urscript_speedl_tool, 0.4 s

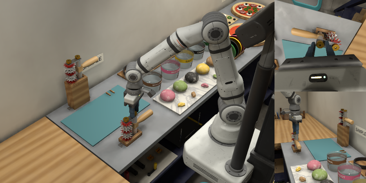R -10 1041 1143, 0 100 -1, -42 0 -91, 33. Base. Camera 1190, 0 63 78, 100 0 0

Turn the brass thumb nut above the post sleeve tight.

speedl(in_tool([0.001, 0.000, 0.000, 0.00, 0.01, 1.95]), a=5)
rq_move(218)
set_base([0.000, 0.000, 0.000])
